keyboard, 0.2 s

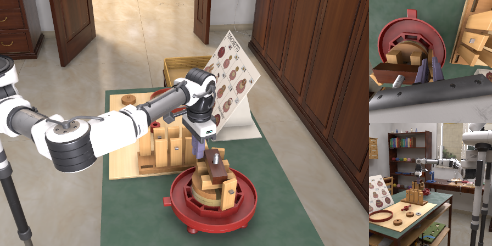R 51 691 872, 1 100 -1, -45 1 89, 11. Base. Camera 858, 1 56 83, 100 -2 0

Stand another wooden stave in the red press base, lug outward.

> z13
